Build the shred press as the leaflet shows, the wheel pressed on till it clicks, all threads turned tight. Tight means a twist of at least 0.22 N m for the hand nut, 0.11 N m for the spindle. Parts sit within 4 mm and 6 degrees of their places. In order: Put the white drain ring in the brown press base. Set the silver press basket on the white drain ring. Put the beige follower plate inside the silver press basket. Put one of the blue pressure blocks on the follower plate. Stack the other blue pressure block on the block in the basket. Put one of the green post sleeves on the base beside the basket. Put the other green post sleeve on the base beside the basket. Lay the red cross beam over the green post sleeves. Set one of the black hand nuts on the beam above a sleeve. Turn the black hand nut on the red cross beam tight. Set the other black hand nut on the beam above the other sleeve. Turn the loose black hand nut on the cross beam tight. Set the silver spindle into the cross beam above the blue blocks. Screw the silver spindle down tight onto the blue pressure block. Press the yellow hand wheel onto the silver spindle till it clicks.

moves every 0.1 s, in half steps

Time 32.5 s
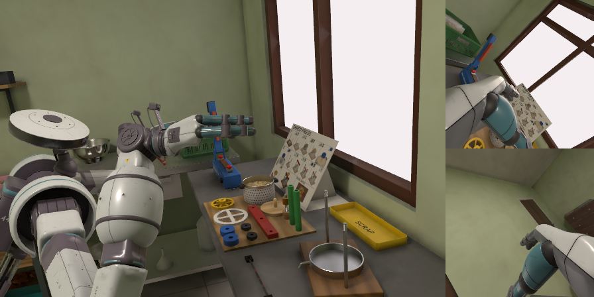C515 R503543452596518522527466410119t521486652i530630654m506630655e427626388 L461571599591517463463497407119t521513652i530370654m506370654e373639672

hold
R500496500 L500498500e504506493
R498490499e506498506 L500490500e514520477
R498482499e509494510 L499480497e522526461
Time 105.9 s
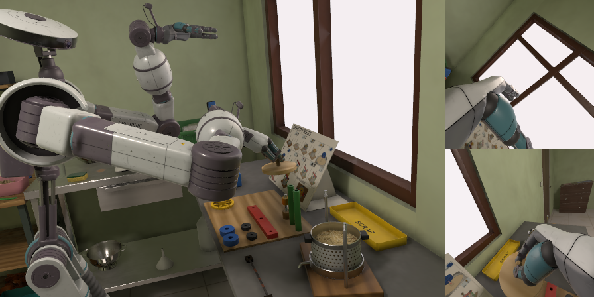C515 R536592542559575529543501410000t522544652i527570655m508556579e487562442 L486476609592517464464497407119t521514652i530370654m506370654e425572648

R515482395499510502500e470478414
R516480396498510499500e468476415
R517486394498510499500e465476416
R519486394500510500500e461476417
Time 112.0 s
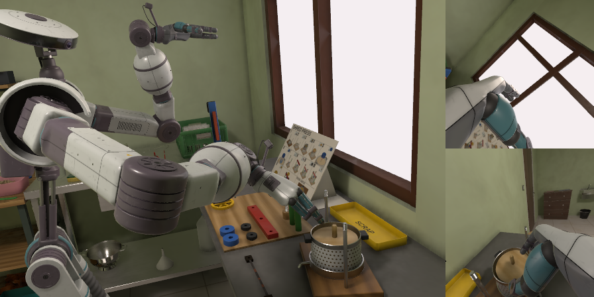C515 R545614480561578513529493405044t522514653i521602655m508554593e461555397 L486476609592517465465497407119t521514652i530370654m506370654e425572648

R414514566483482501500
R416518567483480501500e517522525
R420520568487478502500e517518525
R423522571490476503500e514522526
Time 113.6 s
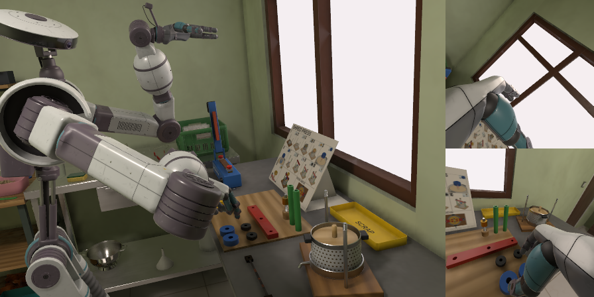C515 R486631531520594528583499444045t522513653i521603655m508554593e473572420 L486476609592517465465497407119t521514652i530370654m506370654e425571648

R483512513
R495514509499500502500
R501518504
R503516503
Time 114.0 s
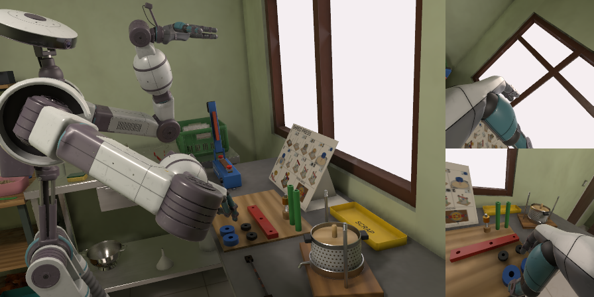C515 R484635533519594528583500445045t522513653i521603655m508554593e473574422 L486476609592517465465497407119t521514652i530370654m506370654e425572648

R502510501
hold
hold
hold
hold
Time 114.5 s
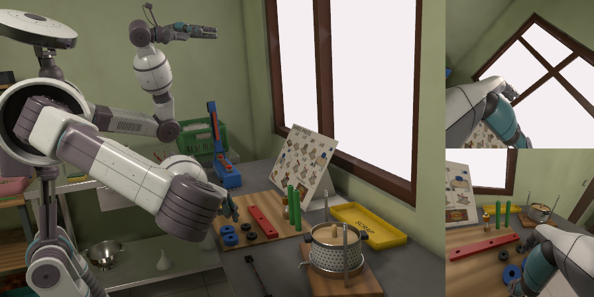C515 R484635533519594528583500445045t522513653i521603655m508554593e473575422 L486476609592517465465497407119t521514652i530370654m506370654e425571648

hold
R501514504
R503530510
R502540511
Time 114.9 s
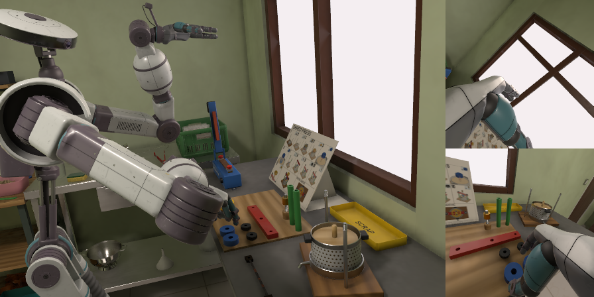C515 R485640535519594528583500445045t522513653i521603655m508554593e473576423 L486476609592517465465497407119t521514652i530370654m506370654e425572648

R505538510
R506536508e499510508
R504534508e500508506
R503526505e501508504
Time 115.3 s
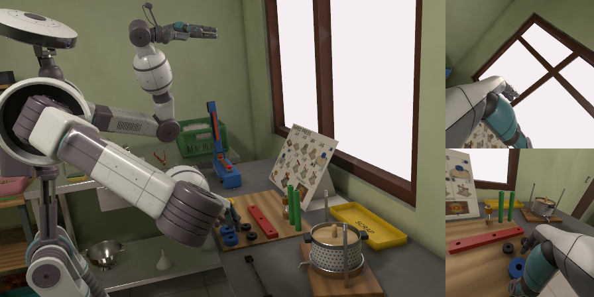C515 R485647536519594528583500445045t522513653i521603655m508554593e472579426 L486476609592516465465497407119t521514652i530370654m506370654e425571648

R501518503
hold
R502500501
hold
hold
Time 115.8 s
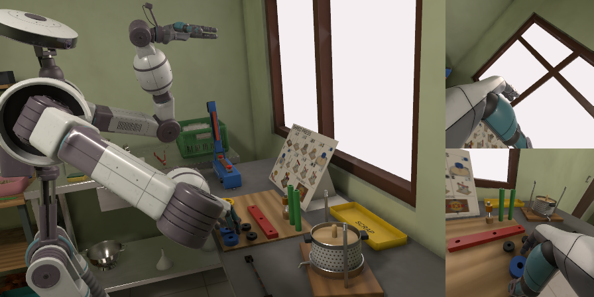C515 R486649537519594528583500445045t522513653i521603655m508554593e472580426 L486476609592517465465497407119t521514652i530370654m506370654e425571648

R500500500t500503500i500499500
Rt500507500i500496500
Rt500506500
Rt500505500i500495500
Rt500504500i500495500
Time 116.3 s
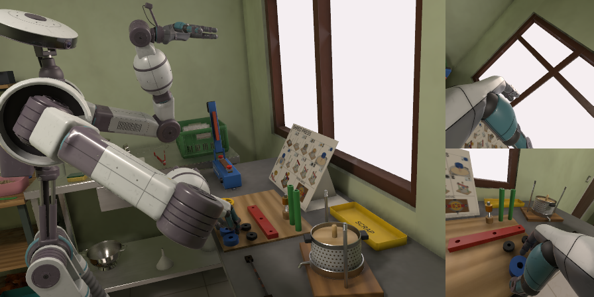C515 R486649537519594528583500445037t522519653i521599655m508554593e472580426 L486476609592517465465497407119t521514652i530370654m506370654e425571648

Ri501495500
Rt500503500i501495500
Rt500503500i501494500
Rt500504500i500494500
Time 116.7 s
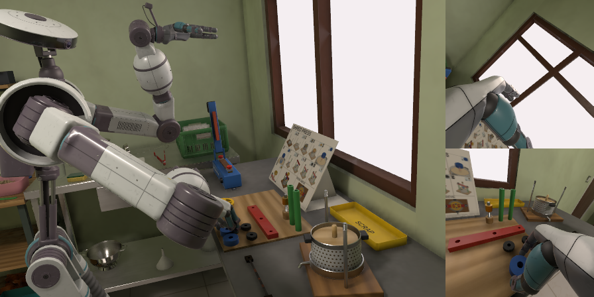C515 R486649537519594528583500445031t521522653i522593655m509554593e472580426 L486476609592517465465497407119t521514652i530370654m506370654e425571648

Ri500496499
Rt501510498i501490498m500500497
Rt501517497i502484497m500499496
Rt501517497i502484497
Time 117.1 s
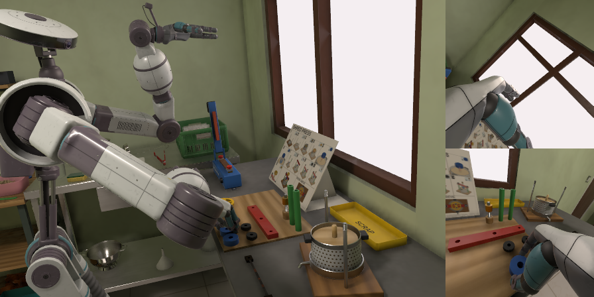C515 R486649537519594528583500445028t521524653i522591655m509554590e472580426 L486476609592517465465497407119t521514652i530370654m506370654e425572648

Rt501518497i502482497m500500496
Rm500500496
Rm500500496
Rm500500496
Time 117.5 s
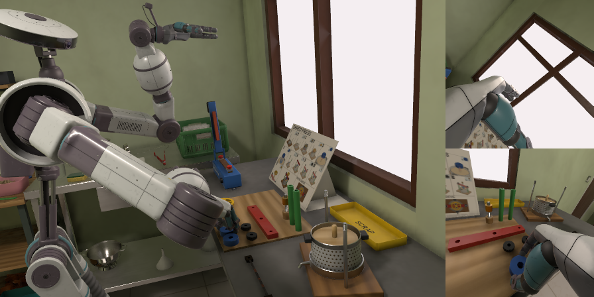C515 R486649537519594528583500445028t521524653i522591655m509554586e472580426 L486476609592517465465497407119t521514652i530370654m506370654e425571648

R500496500
R500480500m500500496
R503462499
R514452490500502500500m500501497
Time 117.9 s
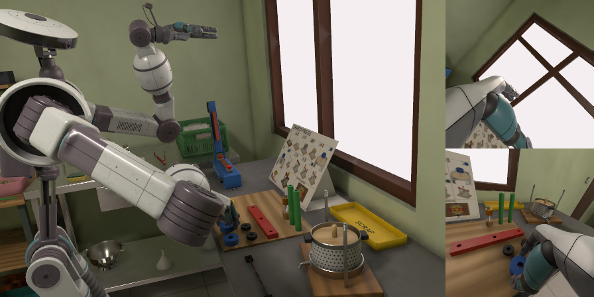C515 R486643536519594528583500445028t521524653i522591655m509554581e473579426 L486476609592516465465497407119t521514652i530370654m506370654e425571648

R529452478500506500500e505466479
R550448464499512502500e503456472
R566444455499516502500m500501499e499454466
R572446449499518502500e497454465
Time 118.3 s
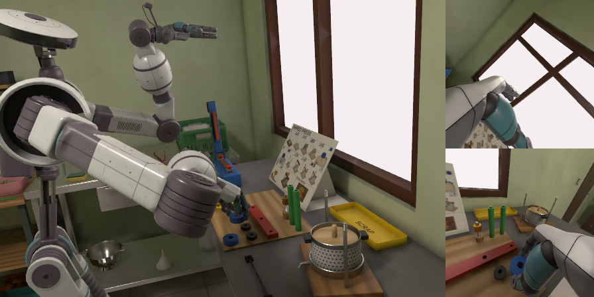C515 R496633530521594527579500438029t521524653i522591655m509555579e473571420 L486476609592516465464497407119t521514652i530370654m506370654e425571648

R574450445497522501500e496460469
R576450444497524501500e496464473
R575454441498526499500e496464475
R573466434498526499500
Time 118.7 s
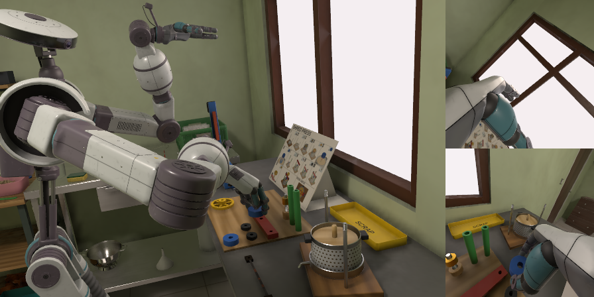C515 R512623517524595522567500426029t521524653i522591655m509556579e472562413 L486476609592517465465497407119t521514652i530370654m506370654e425572648

R573470430500526500500
R571474427500526500500
R571474427498528499500e493476478
R574472430499528497500e497474484
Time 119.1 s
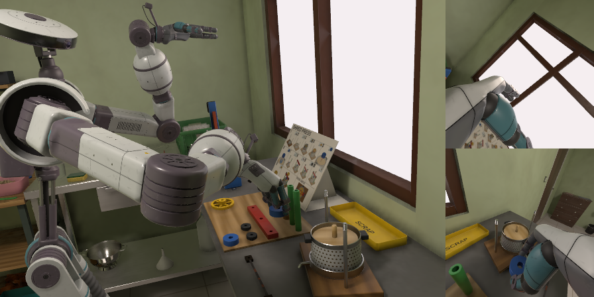C515 R528617501527595516551500414029t521524653i522591655m509556579e469557407 L486476609592517465465497407119t521514652i530370654m506370654e425572648

R576468433501526498500
R575468435501524498500
R575470435501524498500
R573472434499522497500
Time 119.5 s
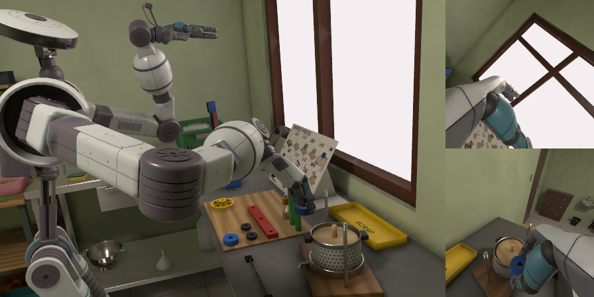C515 R547610485531594511532501405029t521524653i522591655m509556579e469553405 L486476609592517465465497407119t521514652i530370654m506370654e425571648

R570474437499518497500e501484496
R560480447501514498500e501484498
R551486456501510498500e501490498
R538496469499506497500e500496500
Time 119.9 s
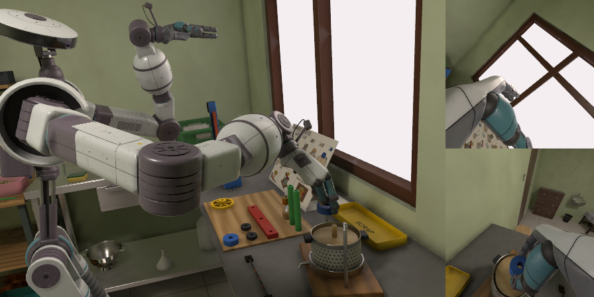C515 R559606475532594509523501403029t521524653i522591655m509556579e469550405 L486476609592516465465497407119t521514652i530370654m506370654e425571648

R527506477499504497500
R515510488
R504518495
R500520500
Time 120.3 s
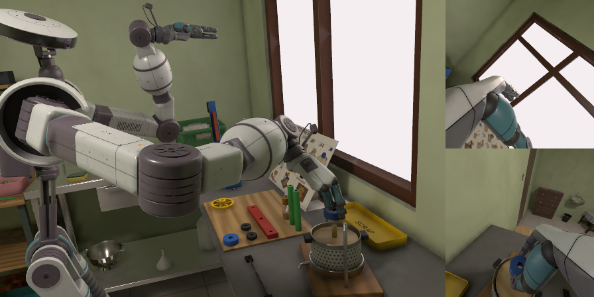C515 R562609472533594508521501402029t521524653i522591655m509556579e469551405 L486476609592517465465497407119t521514652i530370654m506370654e425572648

R500514500
R500510500
hold
hold
hold
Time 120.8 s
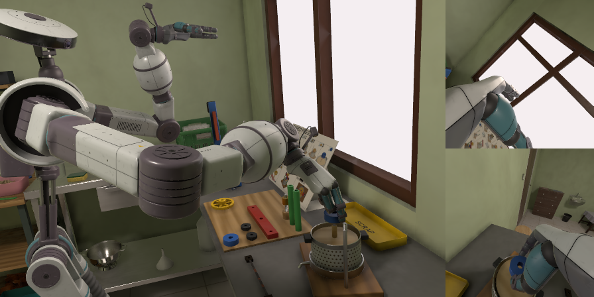C515 R562611472534594508521500402029t521524653i522591655m509556579e469552405 L486476609592517465465497407119t521514652i530370654m506370654e425571648

R498510499502500501500
R498520499
R500522500502500501500
R500518500
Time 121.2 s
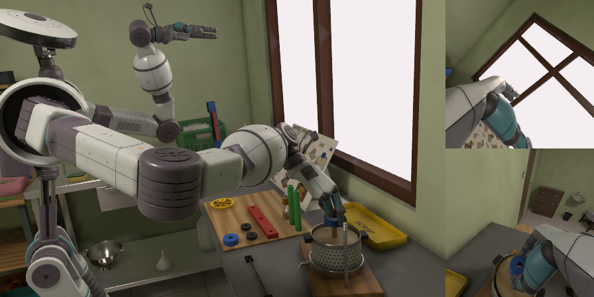C515 R562614472533594509521502402029t521524653i522591655m509556579e468553405 L486476609592517465465497407119t521514652i530370654m506370654e425572648

R500516500
R500514500
R500508500
hold
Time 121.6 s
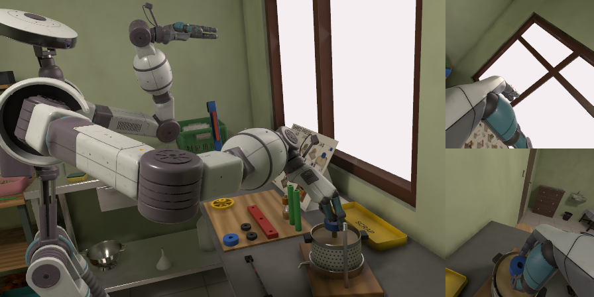C515 R562617472533594509521502402029t521524653i522591655m509556579e468554405 L486476609592517465465497407119t521514652i530370654m506370654e425572648

hold
R500514500
R500526500
R500532500
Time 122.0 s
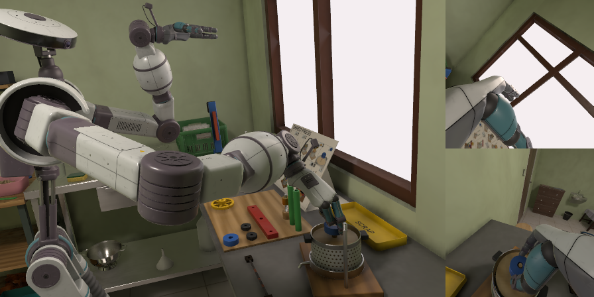C515 R562621472533594509521502402029t521524653i522591655m509556579e468555405 L486476609592517465465497407119t521514652i530370654m506370654e425572648

R502526501e501502503
R500520500
R500512500
hold
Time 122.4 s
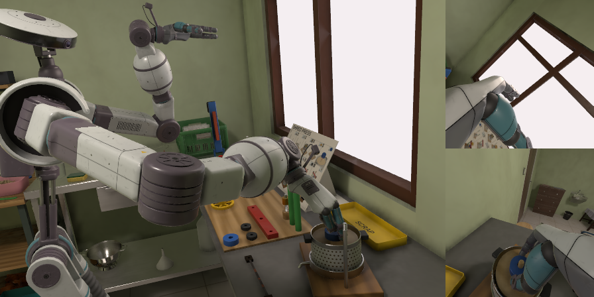C515 R562624472533594509521502402029t521524653i522591655m509556579e468556406 L486476609592517465465497407119t521514652i530370654m506370654e425571648

R500502500
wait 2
Rt501514498i502487498
Rt500505499i500496499
Rt500499500i500501500
hold
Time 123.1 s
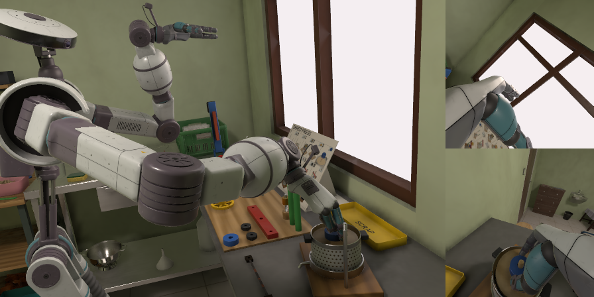C515 R562625472533594509521502402031t521522653i522592655m509556579e468556406 L486476609592517465465497407119t521514652i530370654m506370654e425572648

Rt500499500
Ri500501500
Rt500497500i499503500
Rt500493500i499508500m500499504
Rt500492500i499508500m500500507
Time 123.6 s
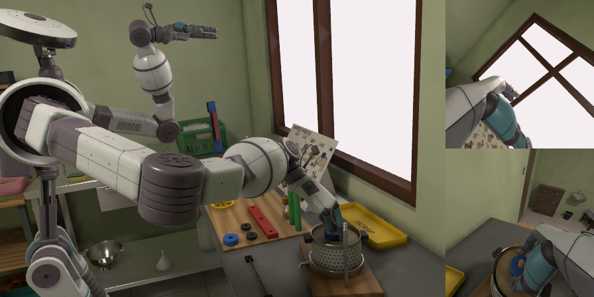C515 R562625472533594509521502402034t521520653i521594655m509556579e468556406 L486476609592517465465497407119t521514652i530370654m506370654e425572648

Rt500496500i500506500m500500507
Rm500500508
Rm500500506
Rm500499505
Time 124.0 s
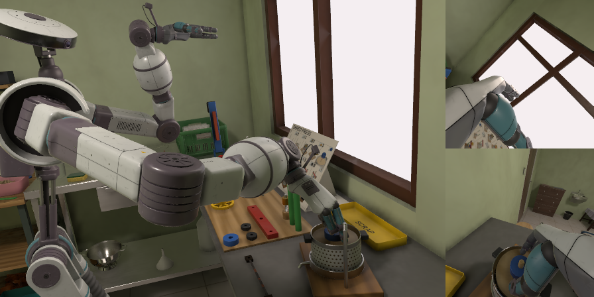C515 R562625472533594509521502402043t521515653i521601655m509555588e468556406 L486476609592517465465497407119t521514652i530370654m506370654e425571648

Rm500500503
hold
Rm500500501
hold
R500496500t500498500i500502500
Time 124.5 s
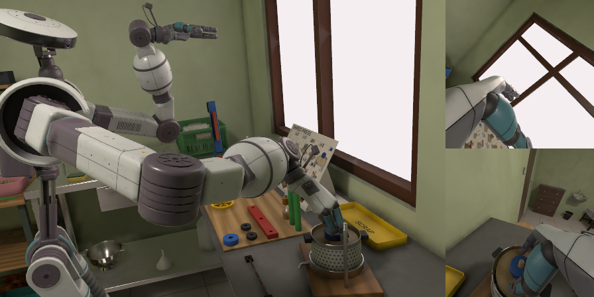C515 R562625472533594509521502402043t521515653i521602655m509554593e468556406 L486476609592517465465497407119t521514652i530370654m506370654e425572648

R497476501
R494454500500498500500
R489434501497490501500
R482426502494482504500
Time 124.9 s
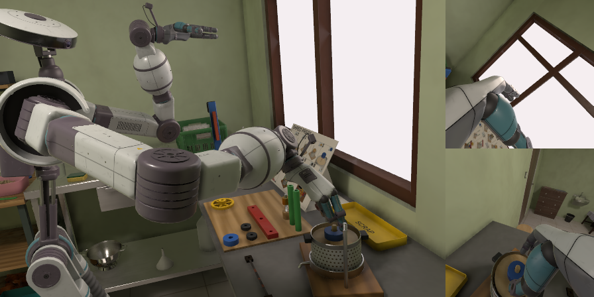C515 R561616472533594509524501403045t521513653i521603655m509554593e467553404 L486476609592517465465497407119t521514652i530370654m506370654e425571648

R475428511494474504500
R468440519492466504500e482466471
R464454524493462502500
R463462528493462502500
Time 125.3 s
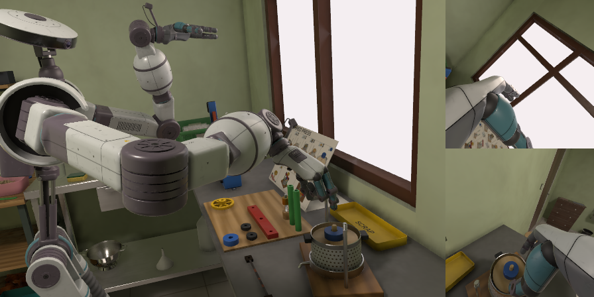C515 R553602476528595512549496413045t521513653i521603655m509554593e464547398 L486476609592517465464497407119t521514652i530370654m506370654e425572648

R461468529493464502500
R460476531494464500500
R458484530494462500500
R459490528494462500500
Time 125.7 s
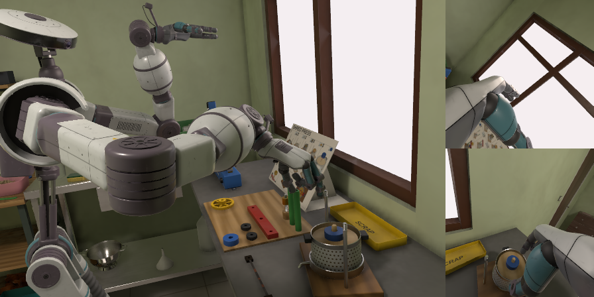C515 R546597482524596513569492428045t521513653i521603655m509554593e459544393 L486476609592517464464497407119t521514652i530370654m506370654e425572648

R461494527496462501500
R461498527497462503500
R463502528498462506500
R464504526500464506500
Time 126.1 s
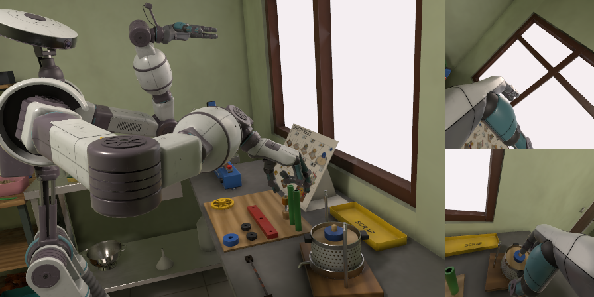C515 R536597489517597516588492454045t521513653i521603655m509554593e454542388 L486476609592516464464497407119t521514652i530370654m506370654e425572648

R466506524501464504500
R466508524501462504500
R464512524503462505500
R467514523503462505500
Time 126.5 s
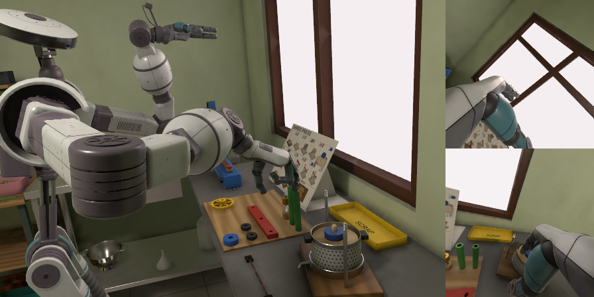C515 R529598494510598520597495476045t521513653i521603655m509554593e449540384 L486476609592516465464497407119t521514652i530370654m506370654e425572648

R467516523505462504500
R467516523505462504500
R467520523505462504500
R469522523506464502500
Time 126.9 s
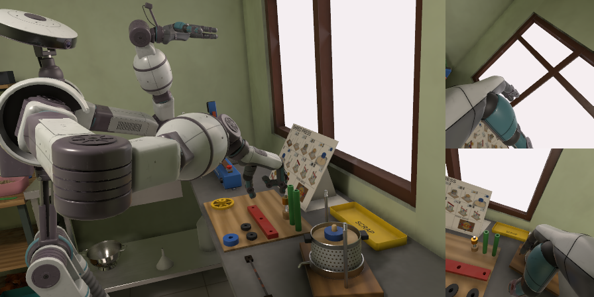C515 R521602499501597523600497505045t521513653i521603655m509554593e444538380 L486476609592516465464497407119t521514652i530370654m506370654e425572648

R470524521508464503500
R470526521509462505500
R472530520509464505500
R475530519510464508500
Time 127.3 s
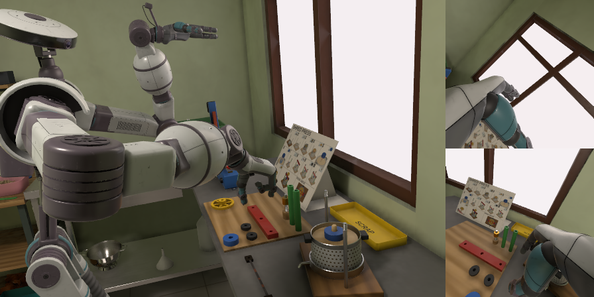C515 R513608505491596528594499535045t521513653i521603655m509554593e441537379 L486476609592517465465497407119t521514652i530370654m506370654e425571648

R475532519513464511500
R477534518514466513500
R480536516514468515500e514504509
R480538516516470516500
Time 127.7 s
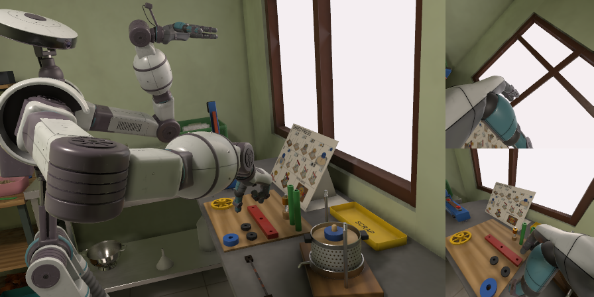C515 R507614508476592532583503555045t521513653i521603655m509554593e442539379 L486476609592517465465497407119t521514652i530370654m506370654e425571648

R482538517516470516500
R480544516517470518500
R482546515520472517500
R482548515520472517500
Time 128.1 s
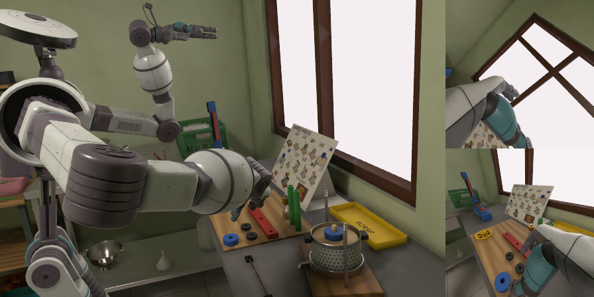C515 R502623512458583536569504572045t521513653i521603655m509554593e447543383 L486476609592517465465497407119t521514652i530370654m506370654e425571648

R482546515518476515500
R482544515517482512500
R485538512510488508500
R487530508505494504500
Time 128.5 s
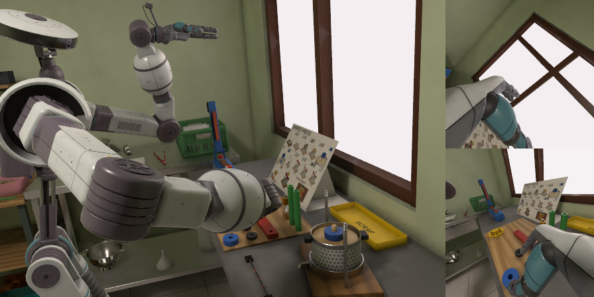C515 R498632515445575538557500582045t521513653i521603655m509554593e451552388 L486476609592517465465497407119t521514652i530370654m506370654e425571648

R489522507
R492520506
R492516506
R492516504
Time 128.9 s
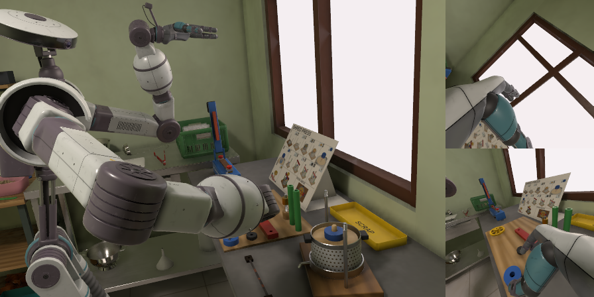C515 R496636516445574538557500582045t521513653i521603655m509554593e452554389 L486476609592517465465497407119t521514652i530370654m506370654e425571648

R497510503
R499504502
hold
hold
R492512506
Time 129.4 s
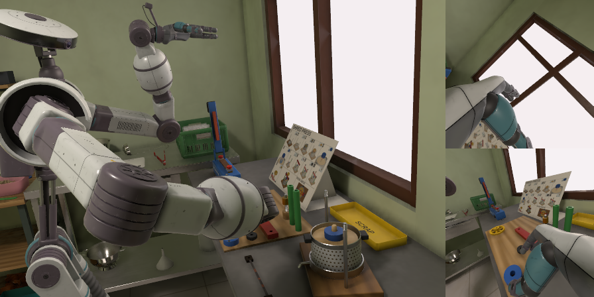C515 R496637517445574538557500582045t521513653i521603655m509554593e452554389 L486476609592517465465497407119t521514652i530370654m506370654e425571648

R483524513
R478532516
R480534514
R482536511
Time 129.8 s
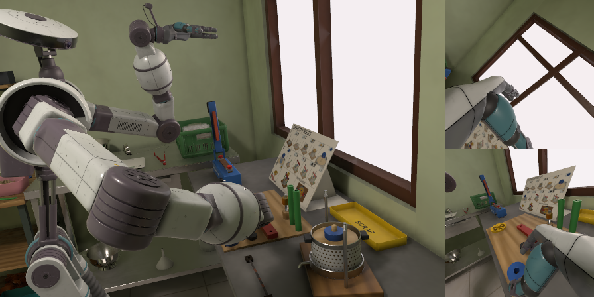C515 R492642519445574538557500582045t521513653i521603655m509554593e452558390 L486476609592517465465497407119t521514652i530370654m506370654e425571648

R484532509
R489524507e508506509
R494516506
R497508503
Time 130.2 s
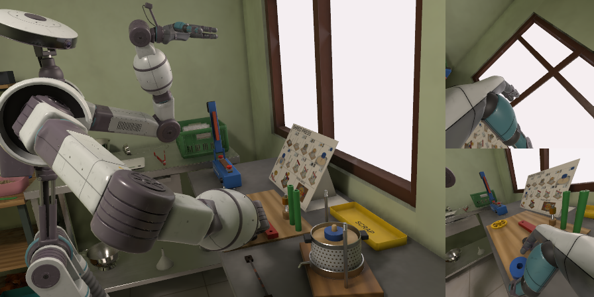C515 R489648521445574538557500582045t521513653i521603655m509554593e453559392 L486476609592517465465497407119t521514652i530370654m506370654e425571648

hold
hold
hold
Rt500504500i500497500
Rt500506500i500495500
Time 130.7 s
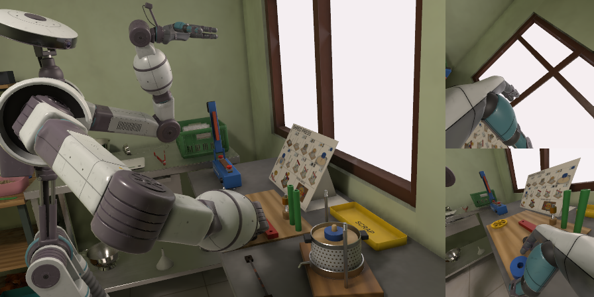C515 R489649521445574538557500582045t521513653i521603655m509554593e453560392 L486476609592517465465497407119t521514652i530370654m506370654e425571648

hold
Rt500504500i500495500
Rt500504500i500495500
Ri500495500
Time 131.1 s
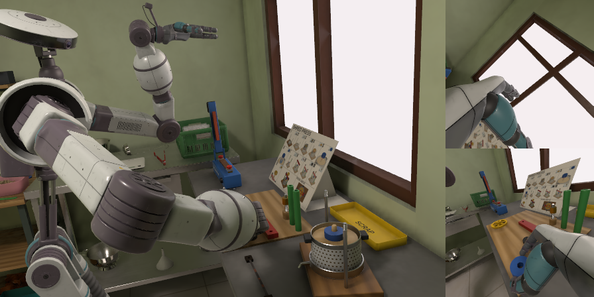C515 R489649521445574538557500582034t521520653i521596655m509554593e453560392 L486476609592517465465497407119t521514652i530370654m506370654e425571648

Rt500503500i500495500
Rt500503500i500495500
Rt501504500i501494500
Rt500499500i500499500
Rt501506499i501493499m500500499
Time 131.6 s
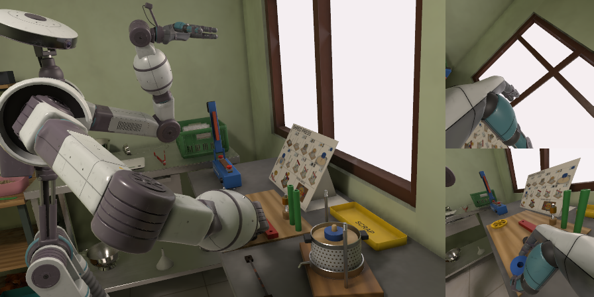C515 R489649521445574538557500582030t521522653i522591655m509554593e453560392 L486476609592517465465497407119t521514652i530370654m506370654e425571648

Rt501513498i502487497m500499496
Rt501518497i502483496
Rm500500496
Rt501519497i502484497m500500496
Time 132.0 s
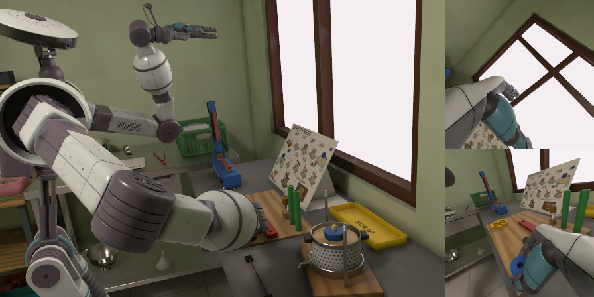C515 R489649521445574538557500582028t521523653i522589654m509554588e453560392 L486476609592517465465497407119t521514652i530370654m506370654e425571648

Rm500500496
Rm500500496
hold
Rt501518497i502483497m500500496
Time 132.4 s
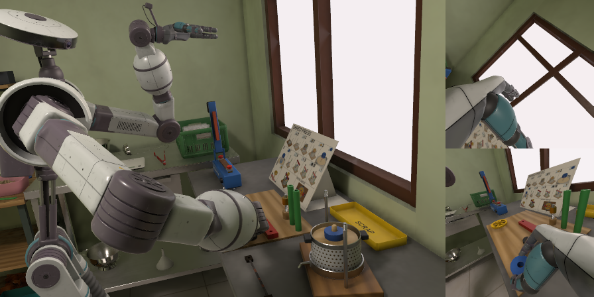C515 R489649521445574538557500582027t521524653i522590654m509554583e453560392 L486476609592517465465497407119t521514652i530370654m506370654e425571648

R500488500
R500466500m500501497
R505442497496504499500
R511424491491512497500
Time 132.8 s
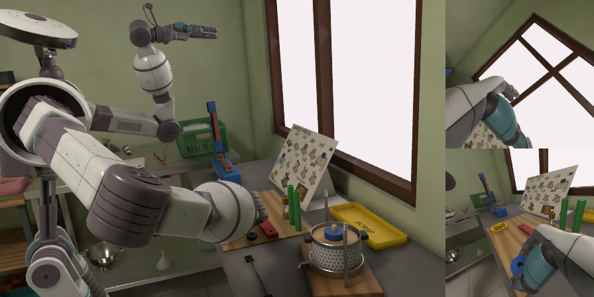C515 R490640521447575538559501581028t521524653i522590655m509555580e452556390 L486476609592517465465497407119t521514652i530370654m506370654e425571648

R518420485484522497500m500501498
R525426481480528495500
R531436477481528494500
R534444476481530494500
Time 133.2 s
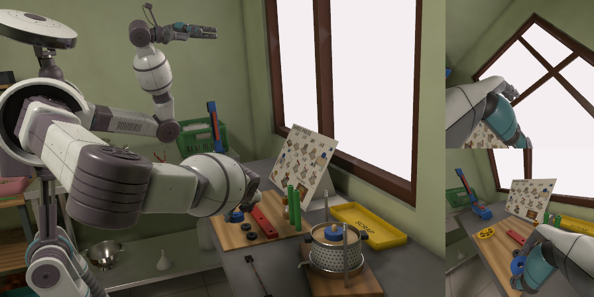C515 R496626516457583537574509567028t521524653i522590655m509556578e448544384 L486476609592516465465497407119t521514652i530370654m506370654e425572648

R536450474483532494500
R536454476483532494500
R534456476485532495500
R531458477485532493500
